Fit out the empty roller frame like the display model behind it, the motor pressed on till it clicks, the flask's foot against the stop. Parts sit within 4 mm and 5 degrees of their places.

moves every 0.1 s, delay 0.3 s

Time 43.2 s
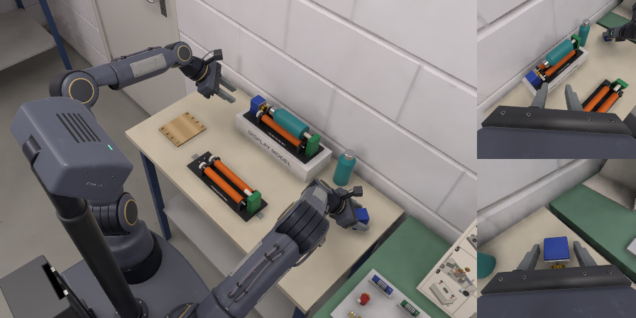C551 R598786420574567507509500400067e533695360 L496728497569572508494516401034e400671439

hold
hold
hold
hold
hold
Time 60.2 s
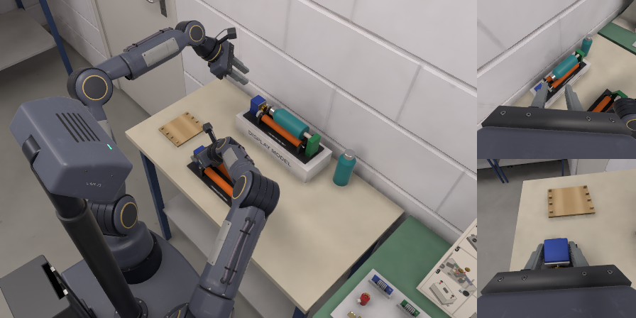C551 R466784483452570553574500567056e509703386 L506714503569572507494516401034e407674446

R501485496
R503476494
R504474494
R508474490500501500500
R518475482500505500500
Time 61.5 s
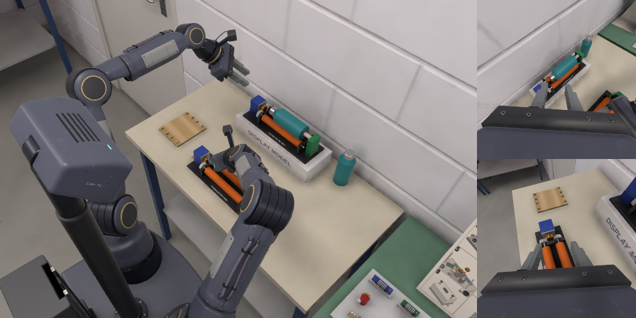C551 R486766464468570564589500546058e514681362 L507715501570571508495516401034e406674444

R541498463500517500500 L521515474503490485540
R543499463500518500500 L523514475503491485540
R544499465500518500500 L524514477502491486540
R546499468500518500500 L526515476501491486540
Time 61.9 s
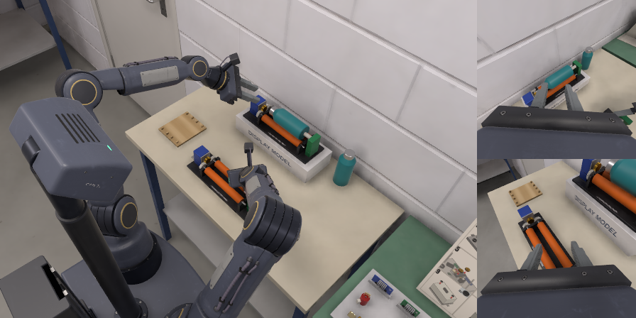C551 R504764448486570570598500520058e515673347 L515722489579557521511521403034e403670438

R548500470499518500500 L529516475500491486536
R550500472499517499500 L532520474499490487500
R549500472500517499500 L534522476497489489500
R549500469500517500500 L537524476495488492500
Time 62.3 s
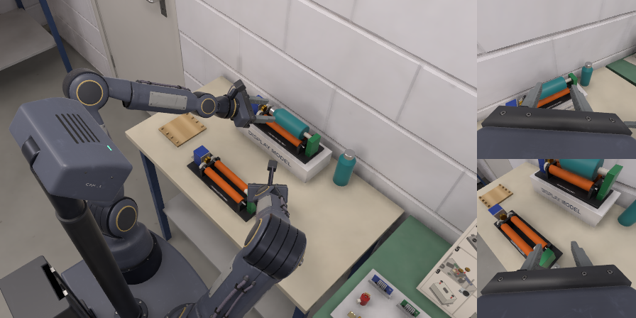C551 R523764433504570571600500493058e515669334 L526729479586539534528519406064e409669438

R545500464500517500500 L539525477493488496500
R539501459500517500500 L539526478492489500500
R533502455500517500500 L538526480490489504500
R527502452500516500500 L537526483489489507500
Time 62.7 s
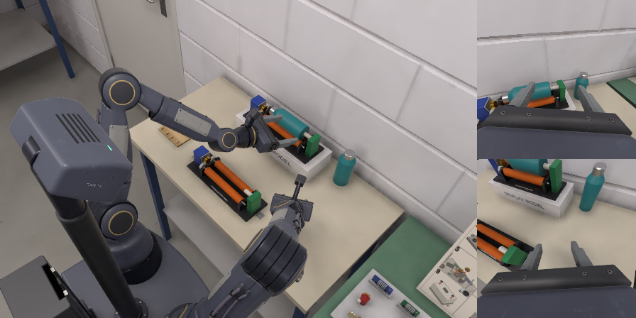C551 R544764421522570567595500469058e514668328 L541738469585527546545509411086e429674443

R523503453500515499500e493497482 L536526484489489509500
R517505462499510500500 L535525486490489510500
R511506475499505500500 L534524489490489510500
R506503488500503500500 L535526490490489510500
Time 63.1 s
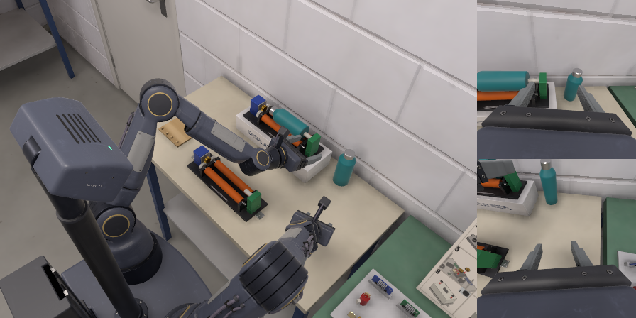C551 R559765402538570560584501446058e512666319 L558750461575538555559499420086e452681440

R501501497 L532527491491490510500
L526525493494492508500
L517518497497495504500
R498499500 L508509499
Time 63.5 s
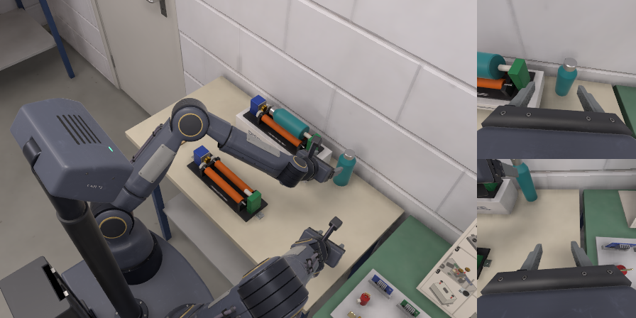C551 R565767390544570556578500438058e512667314 L573761456558556559572498431086e471692433

L501501501
L498499501500500500500
hold
L499499500
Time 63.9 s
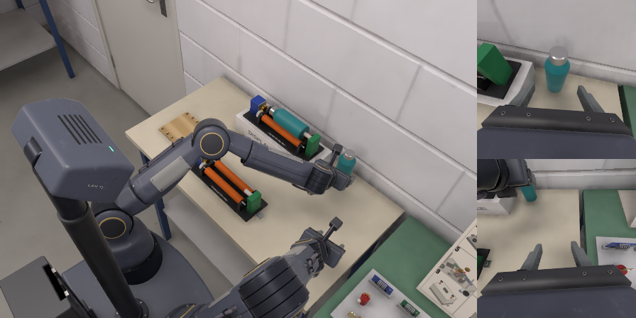C551 R565767390544570555578500437058e512667314 L582770454548564559578500437086e481703429

hold
hold
L499498501
R498499501
hold
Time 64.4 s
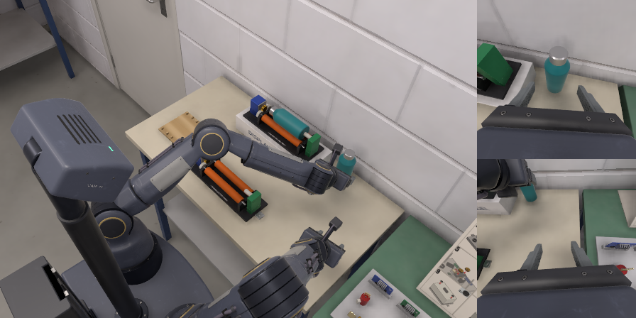C551 R565767390544570555578500437058e512667314 L582770454548564559578500437086e481703429

hold
hold
L504506508
L510513516
L513518520
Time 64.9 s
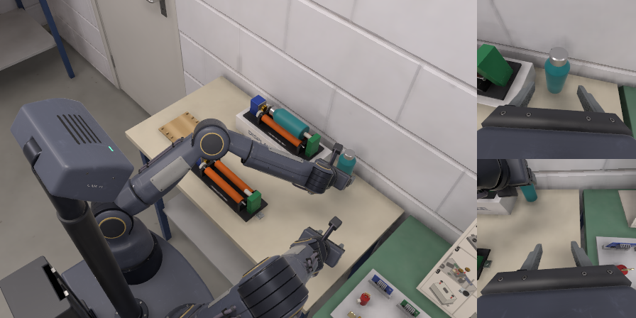C551 R565767391544570555578500437058e512667314 L582770454548564559578500437086e481703429

L514518519
L511514515
L507509511
L504503505
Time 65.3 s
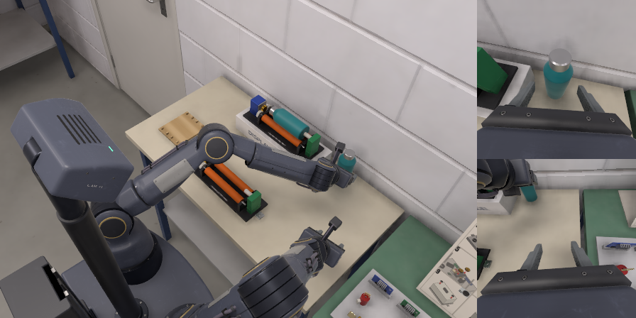C551 R565767391544571555578500437058e512667314 L586774460548565559578501437086e484710430

hold
L499499500
L498499500500500499460
L498499500500500500460
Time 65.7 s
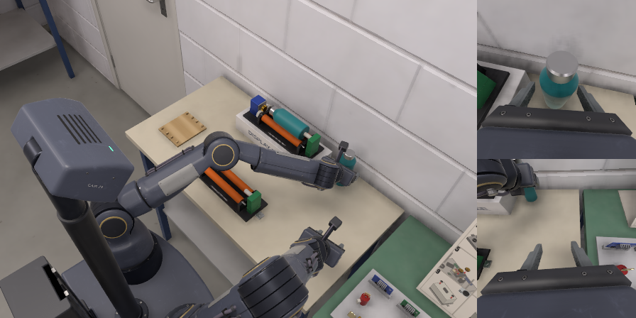C551 R565767391544570555578500437058e512666314 L590779465548565559578501437086e487717431

L498499500500500500460
L499499500
L499499500500500500467
hold
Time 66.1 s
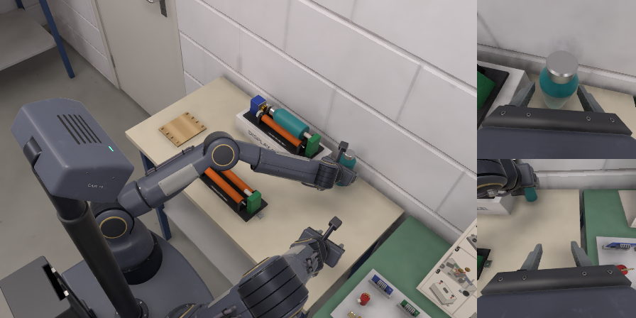C551 R565767391544570555578500437058e512666314 L590779465548564559578500437086e487717431

hold
hold
hold
hold
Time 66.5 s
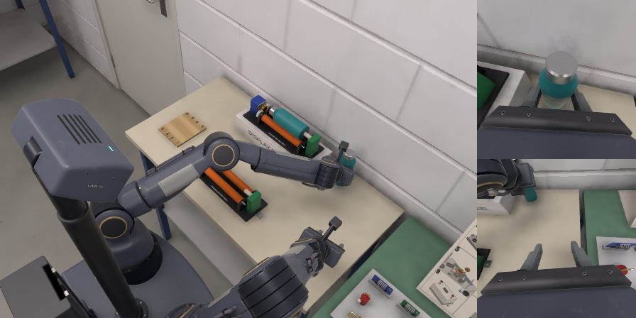C551 R565767391544570555578500437058e512666314 L590779465548564559578500437055e487717431

hold
hold
hold
L498500499
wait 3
L496490499499500499500
L493480497498500498500
L483473493494499494500
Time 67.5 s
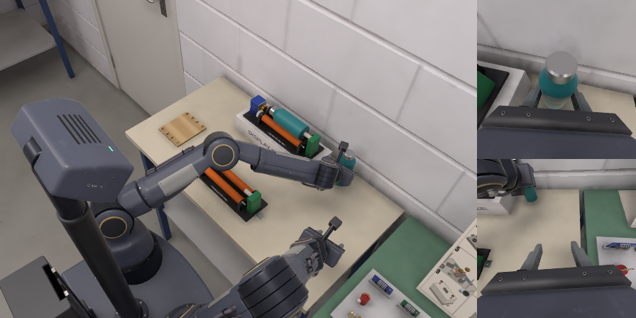C551 R565767391544570555578500437058e512666314 L590779464548564559578500437055e487717431

L472475486490497490500
L462476482485496487500
L456479479481495485500
L452480479478495485500
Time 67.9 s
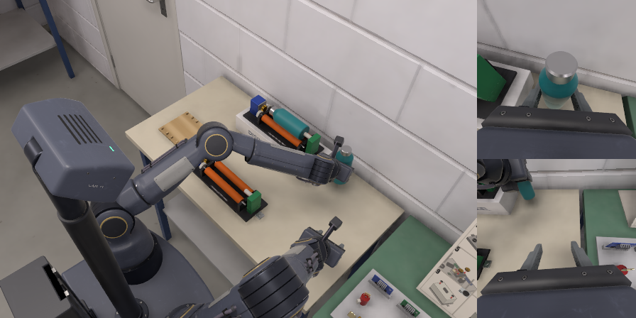C551 R565767391544570555578500437058e512667314 L585772462552565556578492438055e483710433

L451482479477495487500
L450483480476494489500
L449483480476494490500
L448483481475494491500
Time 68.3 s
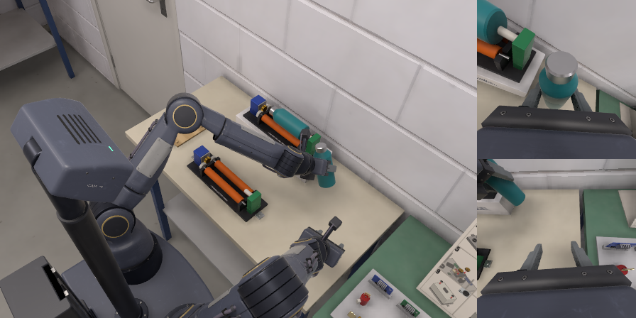C551 R565767391544570555578500437058e512667314 L567763453562566541576459450055e464691440

L449484483474494493500
L454486488475494495500
L461487492477494496500
R500500499 L469488497480495498500
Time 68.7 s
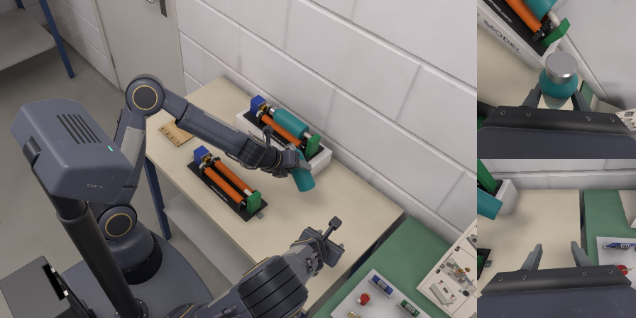C551 R565767391544570555578500437058e512667314 L546756445569568523572435476055e441678444

L473489502482495499500
L474490508481495500500
L471491511481495501500
L466492515481495502500
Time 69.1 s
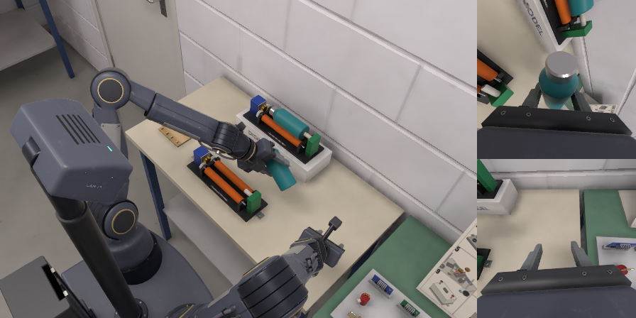C551 R565767391544571555578500437058e512667314 L530751443571570507570429504055e421674445

L461495516480495503500e456521517
L456503517480495504500e454531522
L453512517479494505500e453541524
L456528512478493507500e461548527
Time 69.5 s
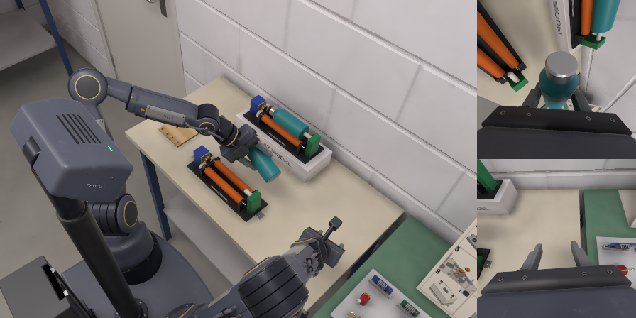C551 R565767391544570555578500437058e512667314 L517749448569572493571435529055e405678450

L466540504478492509500e474552528
L479544499481493509500e488546526
L488539497485495508500e499531518
L494530496491497506500e504517511
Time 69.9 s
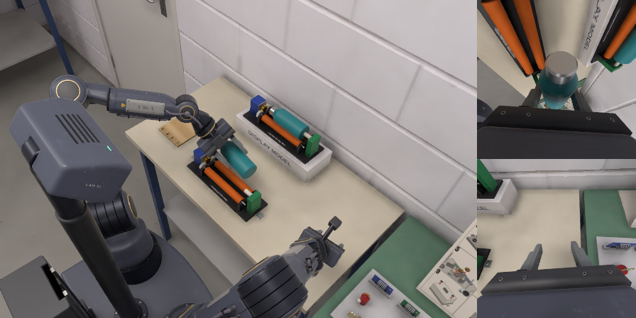C551 R565767391544570555578500437058e512667314 L498757454564573476572455553055e386693460

L497522497495498503500
R499499499 L499511498
hold
hold
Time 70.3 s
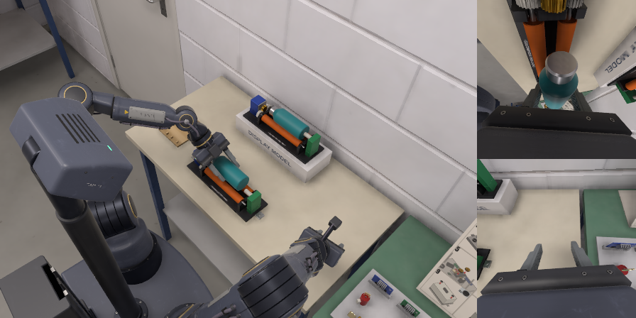C551 R565767391544571555578500437058e512667314 L494773453558574466572473565055e384708468

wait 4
L500498499
hold
L500499499
hold
hold
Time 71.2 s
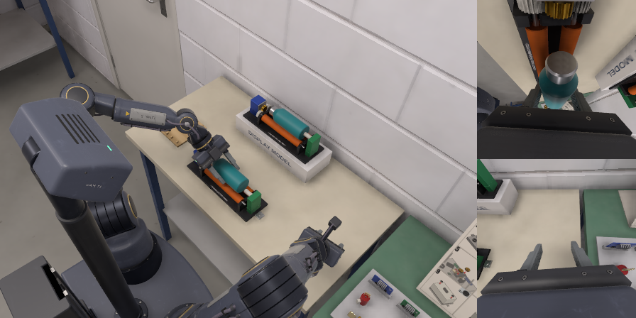C551 R565767391544570555578500437058e512667314 L494775453558574466571474565055e385710469

L501500499
L503502498
L503504498
L502504497
L501504497
L501504497
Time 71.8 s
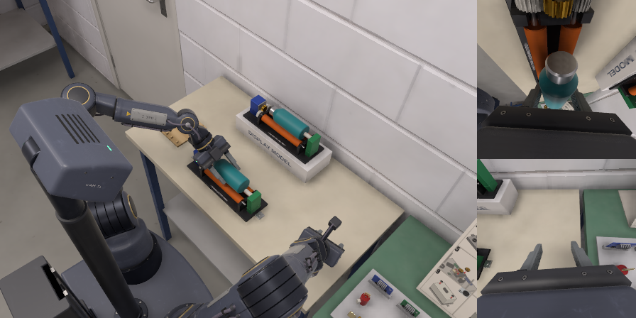C551 R565767391544570555578500437058e512667314 L495775452558574466571474565055e385710469

L500503498
L500502499
L499501499
hold
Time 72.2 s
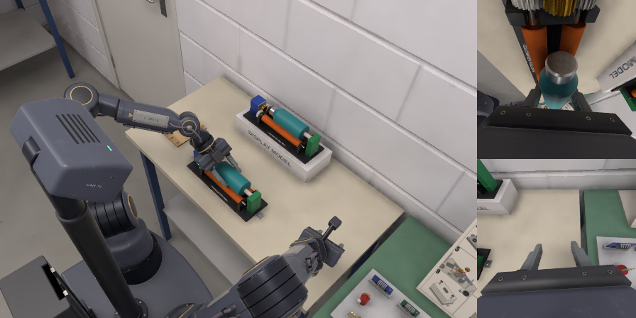C551 R565767391544570555578500437058e512667314 L496778452558574466571474565055e387711470

hold
hold
L500499499500500501514
L500499499500500501513
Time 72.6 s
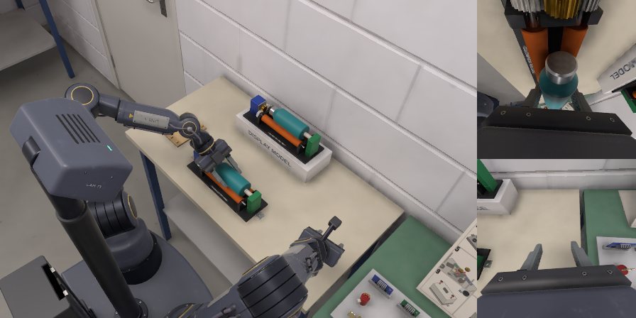C551 R565767391544570555578500437058e512667314 L496779452558574466571474565055e387711470

hold
hold
hold
hold
L498496499
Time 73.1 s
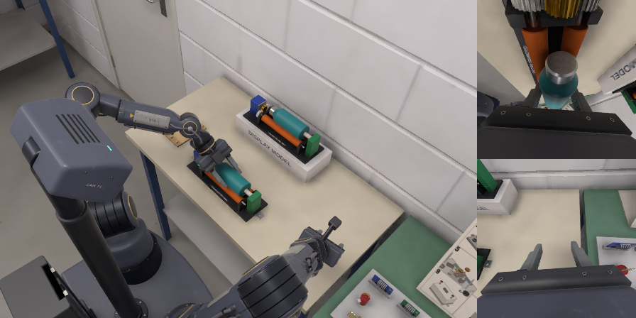C551 R565767391544570555578500437058e512667314 L496779452557574466572475565055e387711470

L495487499
L492479499
L491475499
L488474501e483500493
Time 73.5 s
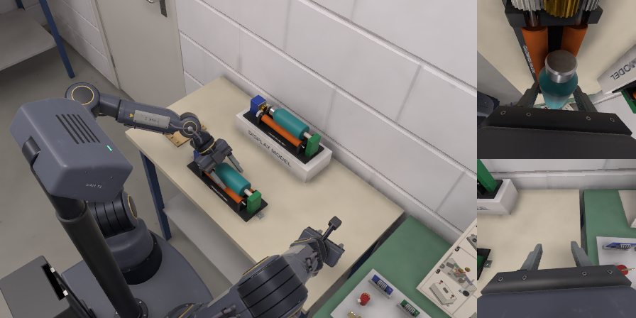C551 R565767391544571555578500437058e512667314 L496778452558574466571475565068e387710470

L480472508e476505491
L471471516500500499522e468508487
L464472522e465514486
L460473526500500500500e468513485
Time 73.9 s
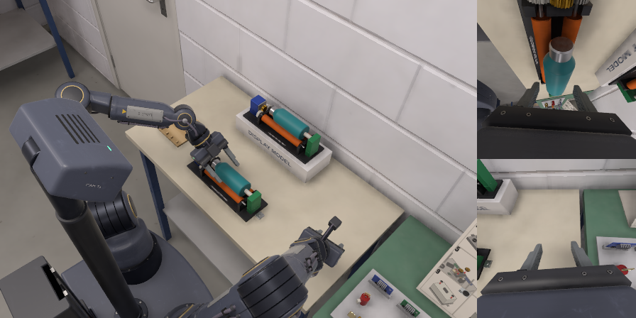C551 R565767391544570555578500437058e512667314 L492768452557574466572475565068e382707466

L460475526e474509485
L463476525e479514490
L469479521e484516494
L477485515e490510496
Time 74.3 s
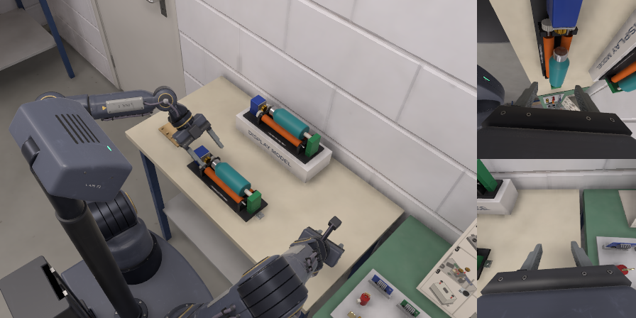C551 R565767391544571555578500437058e512667314 L477756461558574466571474565081e368711460

L488492507
hold
hold
hold
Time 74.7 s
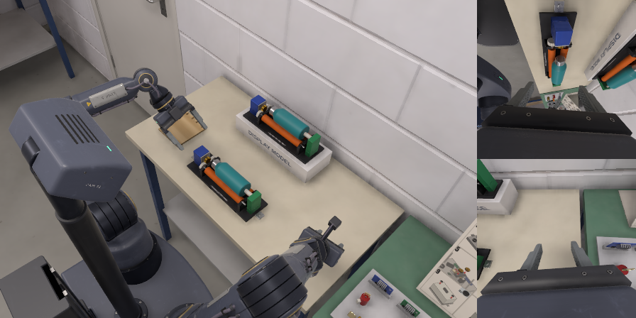C551 R565767391544571555578500437058e512667314 L464748470558574466571474565090e360716456

hold
hold
hold
hold
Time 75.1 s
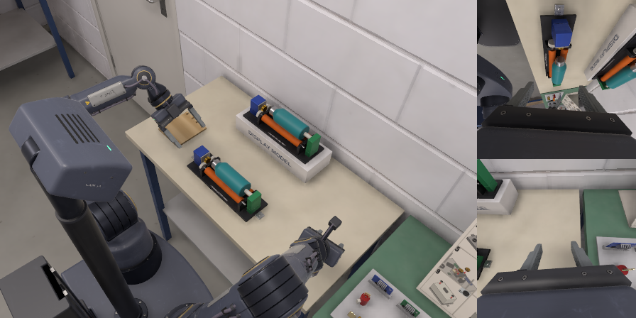C551 R565767391544571555578500437058e512667314 L463747471558574466571474565090e360716456

hold
hold
hold
hold
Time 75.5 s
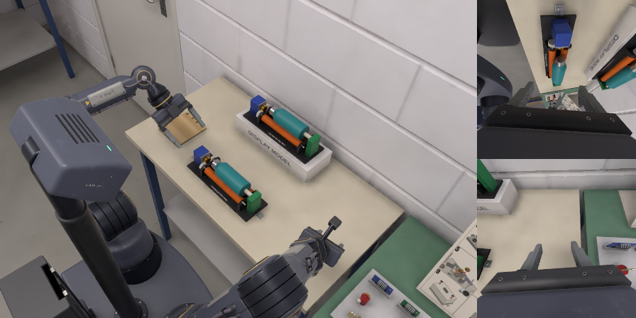C551 R565767391544570555578500437058e512667314 L463747471558574466571474565090e360716456

hold
hold
hold
hold
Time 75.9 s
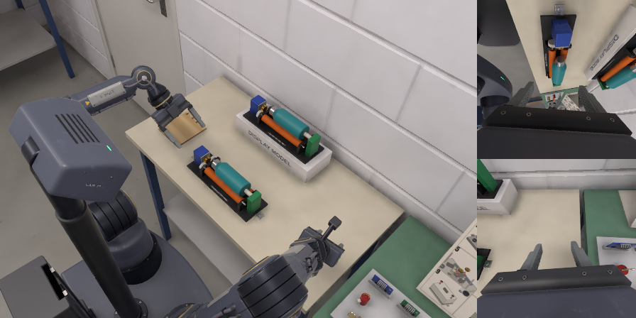C551 R565767391544570555578500437058e512667314 L463747471558574466571474565090e360716456

done
